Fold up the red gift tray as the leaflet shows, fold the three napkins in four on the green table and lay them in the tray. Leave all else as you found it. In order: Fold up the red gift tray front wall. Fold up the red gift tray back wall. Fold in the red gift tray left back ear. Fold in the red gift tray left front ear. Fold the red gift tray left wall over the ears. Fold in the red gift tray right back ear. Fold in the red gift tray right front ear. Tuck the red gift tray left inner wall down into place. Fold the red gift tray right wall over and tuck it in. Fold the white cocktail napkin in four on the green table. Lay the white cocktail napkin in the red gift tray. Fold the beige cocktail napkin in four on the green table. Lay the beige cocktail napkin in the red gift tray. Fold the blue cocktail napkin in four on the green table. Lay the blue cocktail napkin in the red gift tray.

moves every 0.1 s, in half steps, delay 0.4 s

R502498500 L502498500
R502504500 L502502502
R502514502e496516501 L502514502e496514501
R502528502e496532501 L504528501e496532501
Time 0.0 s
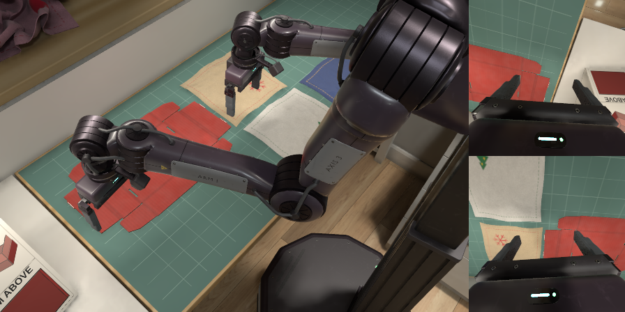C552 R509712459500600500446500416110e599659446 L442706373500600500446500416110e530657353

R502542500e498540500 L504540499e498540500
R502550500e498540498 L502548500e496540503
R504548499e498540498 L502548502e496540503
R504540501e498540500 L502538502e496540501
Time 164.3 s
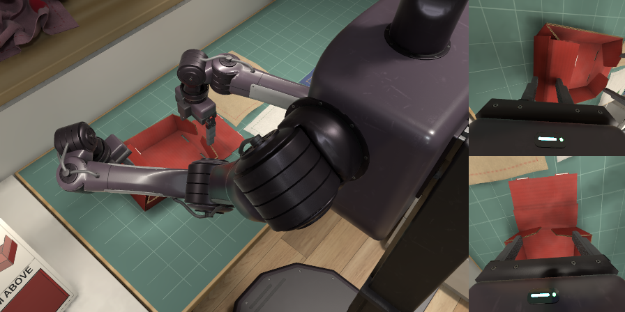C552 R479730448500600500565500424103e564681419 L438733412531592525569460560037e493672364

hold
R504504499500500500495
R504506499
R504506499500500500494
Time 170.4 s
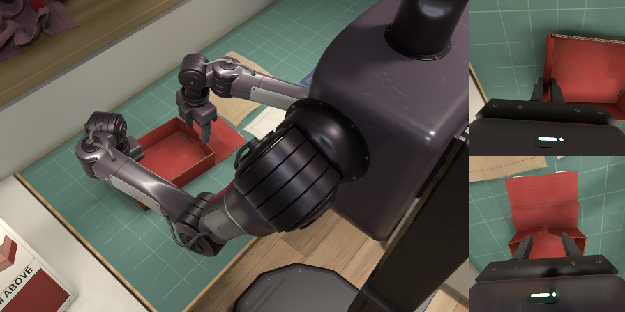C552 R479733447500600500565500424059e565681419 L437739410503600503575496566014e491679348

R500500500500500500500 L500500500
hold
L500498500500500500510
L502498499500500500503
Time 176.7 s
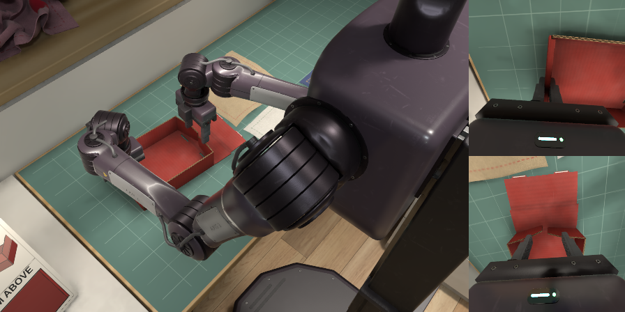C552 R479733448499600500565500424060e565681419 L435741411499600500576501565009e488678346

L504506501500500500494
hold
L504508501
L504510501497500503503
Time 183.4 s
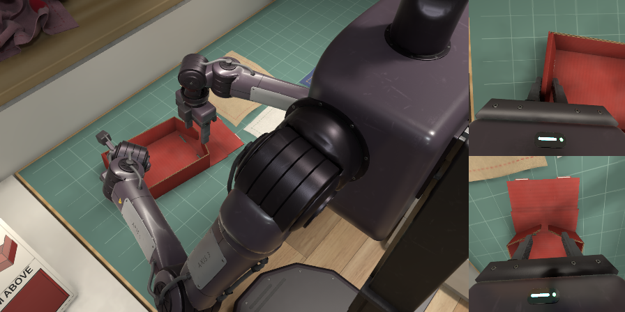C552 R479733447499600500565500424060e564681419 L431744415471590534576500565020e483678317

L492496503507496508495
L491496503507496508500e504502492
L492496501
L493496498502496506504
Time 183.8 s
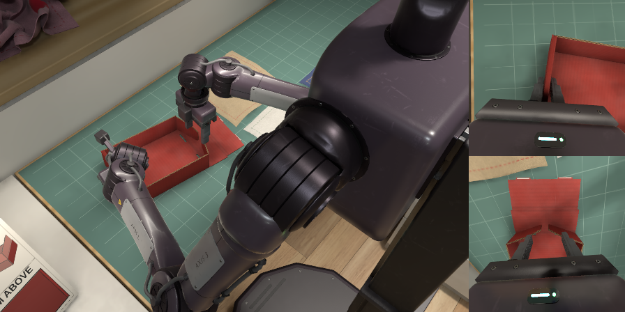C552 R479733447499600500565500424060e564681419 L429743416469587538577500564012e483678315

hold
hold
hold
hold
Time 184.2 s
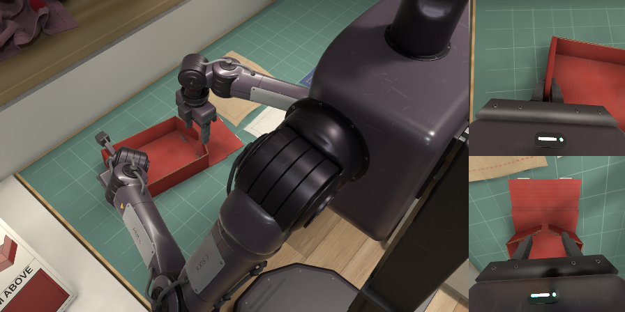C552 R479733447499600500565500424060e564681419 L429743416467585542577499563011e483678314

R504506499
hold
hold
hold
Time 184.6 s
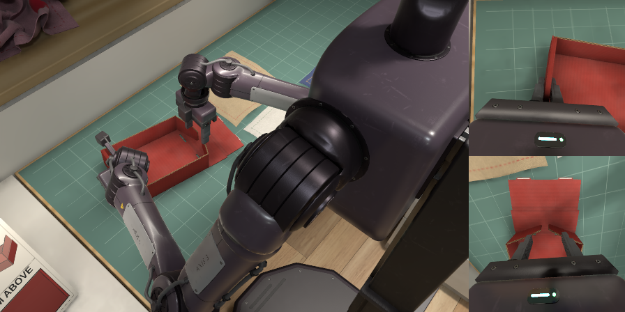C552 R479733447499600500565500424060e564681419 L428743416466585541577500563011e483678314

hold
hold
hold
L494496500503500503500
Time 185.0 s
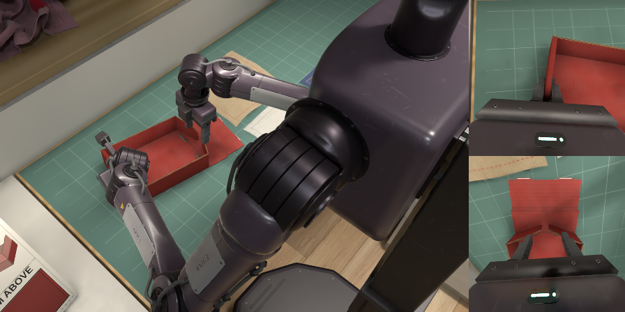C552 R479733447499600500565500424060e564681419 L428743416466585541577500564011e483678314

L494496502504504505500
L494496502504506505500
L495496504504506505500
L495496504506504504500
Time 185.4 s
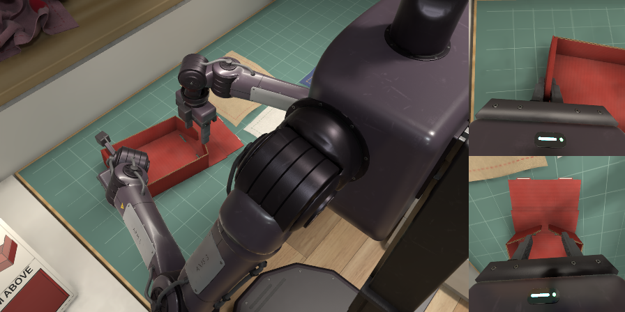C552 R479733447499600500565500424060e564681419 L428743416466584541577500564011e483678314

L496498501506502504500
L496500501
L496500501506500504500
L496500501
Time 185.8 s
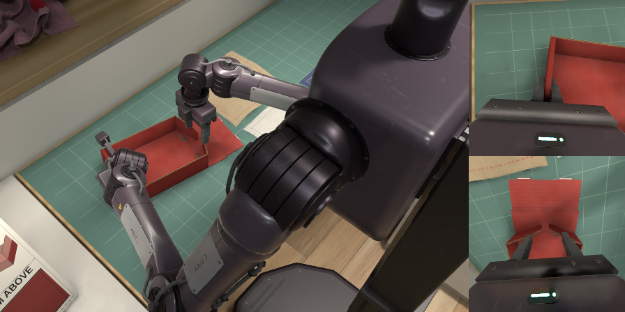C552 R478733447499600500565500424060e564681419 L428743417467584543580501560010e482677313

L496502499
L498502501
L498502501
L497504499506500504500
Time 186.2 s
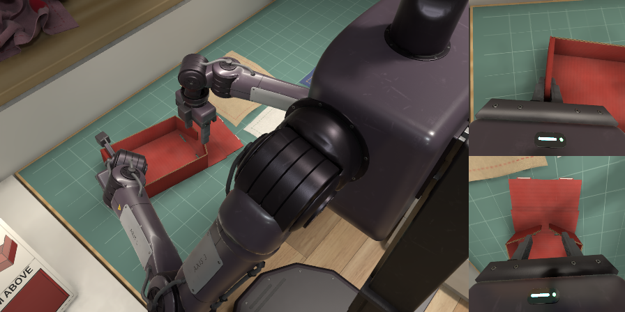C552 R478733447499600500565501424060e564681419 L428743417467583545581500559010e482677313

hold
L497506499
hold
hold
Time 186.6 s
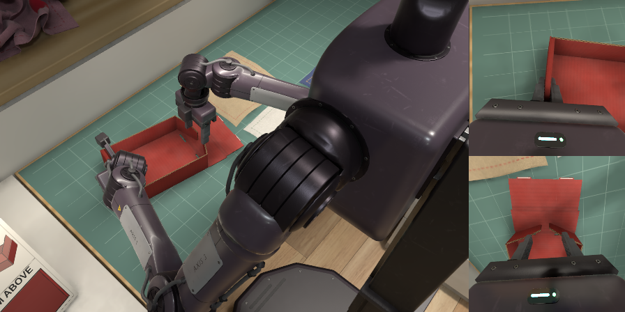C552 R478733447499600500565500424061e564681419 L427744417467583545581500559010e482677313

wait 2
L497508499507500506500
hold
L497510499507500506500
L497510499508500505500
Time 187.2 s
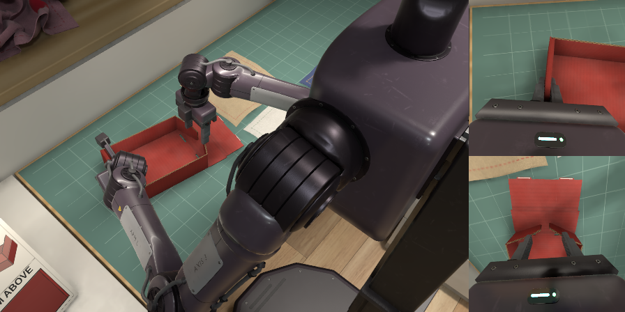C552 R478733447499600500565500424061e564681419 L427743417467582546581500559010e482677313

L497510499509500507500
L497512499509502507500
L497512499509502507500
L499514498509502507500
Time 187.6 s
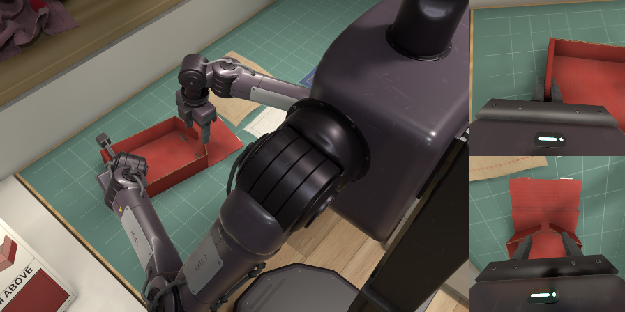C552 R478733447499600500565501424061e564681419 L427743417466582546581500559010e482677313

L499514498509502507500
L499516498
hold
hold
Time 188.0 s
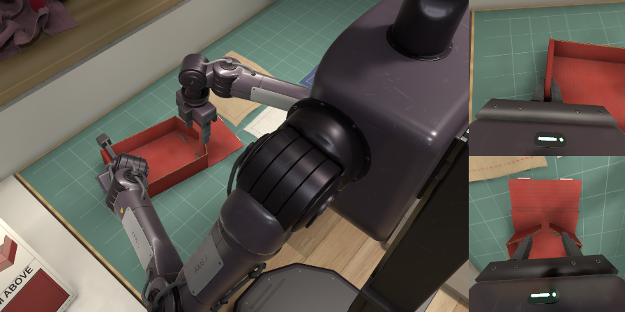C552 R479733447499600500565500424060e564681419 L427743417465580548581500559010e482677312

hold
hold
hold
hold
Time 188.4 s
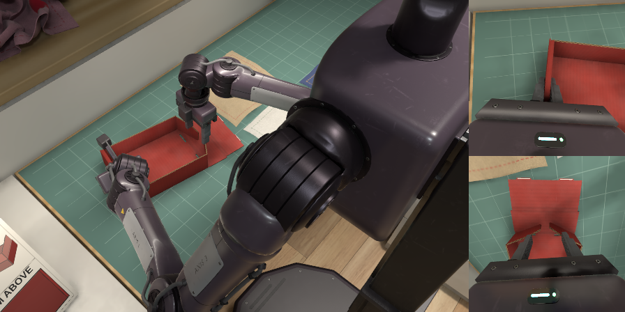C552 R479734448499600500565500424060e564681419 L427743418464580548581500559010e482677312

hold
hold
L499518498
L499520498
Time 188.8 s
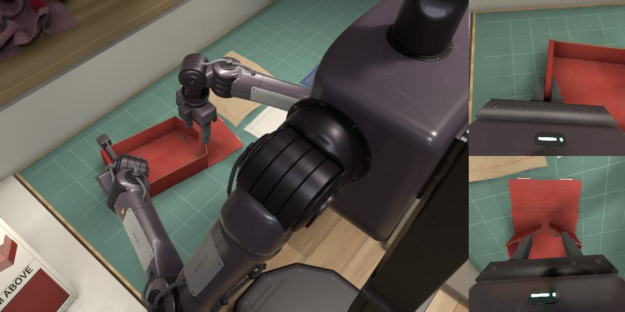C552 R479734448499600500565500424060e564681419 L427743418464580549581500559010e482677312

L499522498
hold
L499524498
L499526498
L501528497
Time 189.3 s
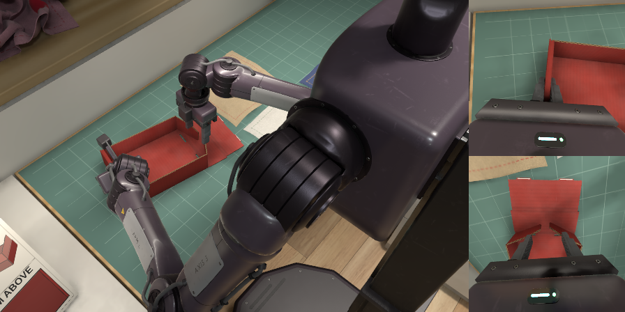C552 R479734447499600500565500424060e564681419 L427743418464580549581500559010e482677312

hold
L501530497
hold
hold
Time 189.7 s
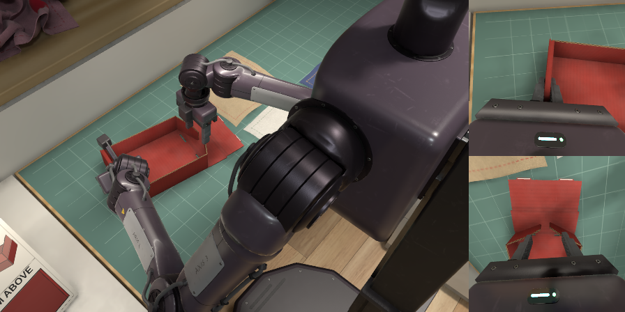C552 R479734447499600500565500424060e564681419 L427743418464580549581501559010e482677312

R498498501500502500500 L499528498506502504505
R498492501501504497500 L501526497506502504492
R497488503501508497500 L501524497
R500486506500508500500 L501520497505502502500
R510490511500508500500 L501516497
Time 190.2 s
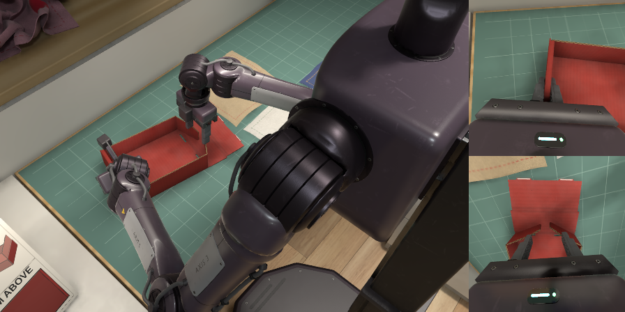C552 R479733447499600499565500424060e564681419 L427743418464580549581501559010e482677312

R521498516500506500503 L499514498503502503500
R521504516500504500500 L499510498
R517510511500504500500 L500506500501502504500
R511514507 L500504500501502502500
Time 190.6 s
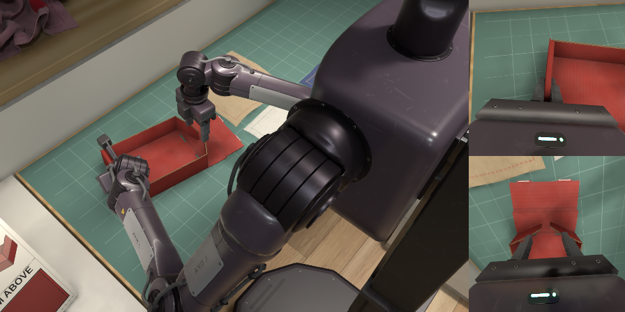C552 R479731449500600500561500421061e564681419 L427743418465580549581500559010e482677312

R508512504
R505506502
L502502499
hold
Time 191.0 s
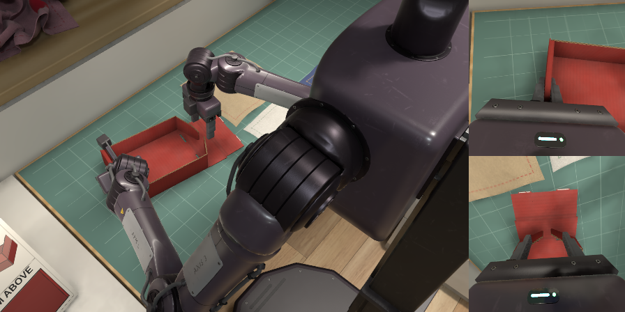C552 R483732451500600500558500419064e566682419 L427743418465580549581500559010e482677311

R502500499
hold
hold
R503500501
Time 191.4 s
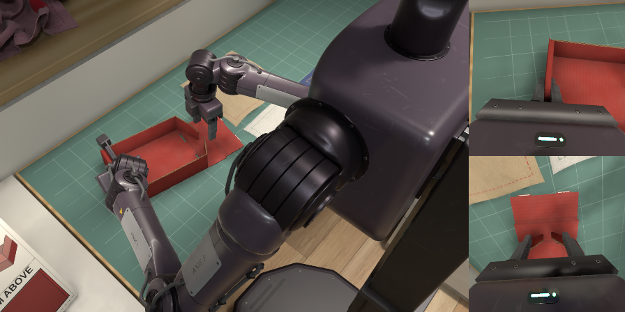C552 R483734452500600500558500419064e567682419 L427743418465580549581500558009e482677311

hold
R503500501
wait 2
R502508499
R500518500500502500503
R497520497
R493518492500500500509
R484514487
R477508483501500502508
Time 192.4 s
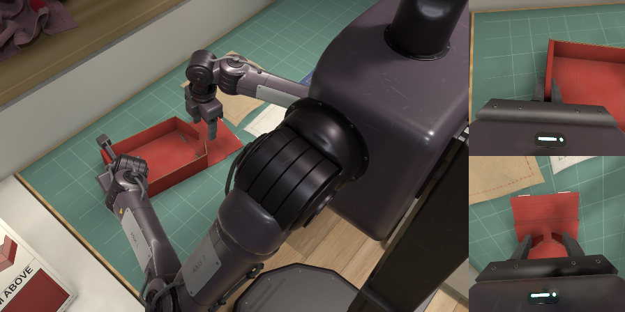C552 R483736452500600500558500418064e567682419 L427743418465580549581500558009e482677311

R473502480
R475500479
R484500487
hold
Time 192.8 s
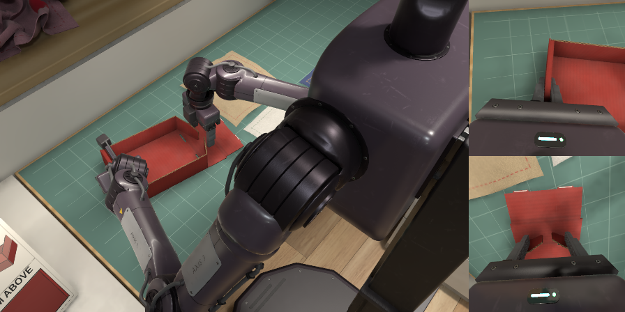C552 R480739450501600500558500418079e565681420 L427743418465580549581500558009e482677311

Re491494512
R503498501500500500510
R497498497
R484498487
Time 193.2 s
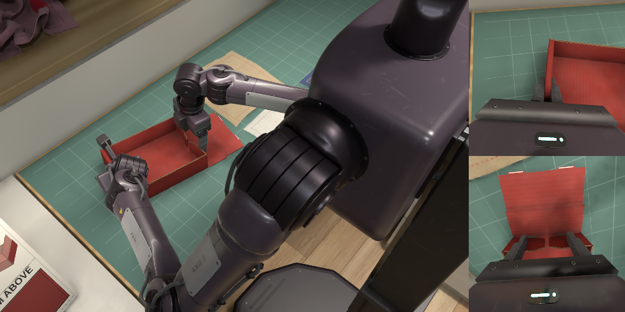C552 R476740447500600500557500418081e562680420 L427743418465580549581500558009e482677311

R482498485
Re483490513
hold
R497500497500500500509
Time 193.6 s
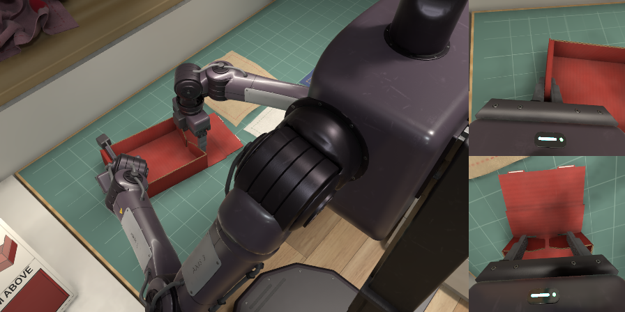C552 R475740446500600500557500418089e560679422 L427743418465580549581500558009e482677311

R487500488
R479498482500500500508e473484508
R473498480e468480512
R477498483e472480510
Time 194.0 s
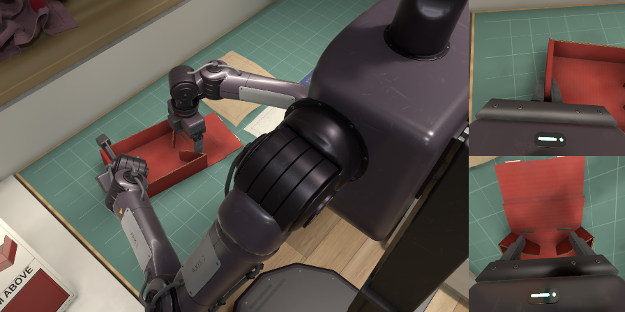C552 R473740445500600500557500418090e559678423 L427743418465580549581500558009e482677311

Re483486511
hold
R499498498498500501503e489490510
R488498490e480484509
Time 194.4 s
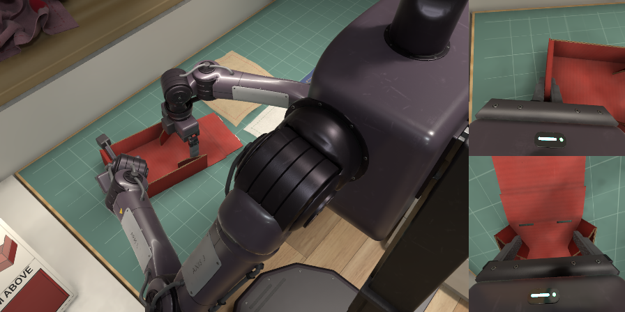C552 R467740441501600501558500418107e553675424 L427743418465580549581500558009e482677311

R480498486e476482505
R482498485e479482506
R490498489e483486506
hold
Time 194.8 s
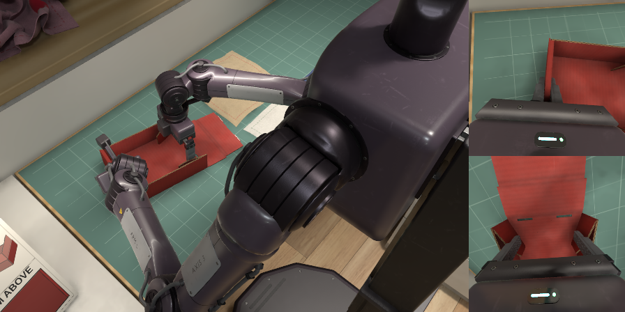C552 R466740440500600500557500418110e550673426 L427743418465580549581500558009e482677311

R505498502501500502496
R514496510
R527494516500500500490
R538490522
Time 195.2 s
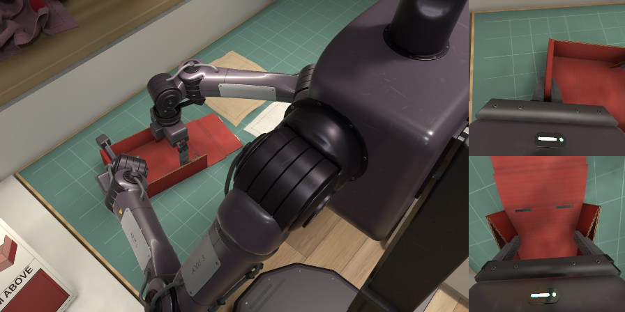C552 R462740437501600500557500418110e547670426 L427743418465580549581500558009e482677311

R542484527500498500492
R543480529500496500500
R534480524500496500500
R517488513e493492509
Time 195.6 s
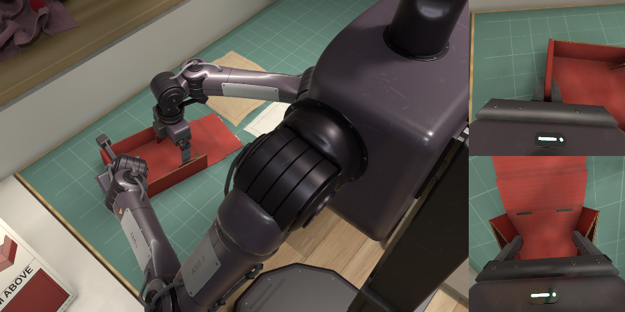C552 R465739439500600500558500418100e550672426 L427743418465580549581500558009e482677311

Re479480525
Re478478527
R502498499e479478529
Re480476533
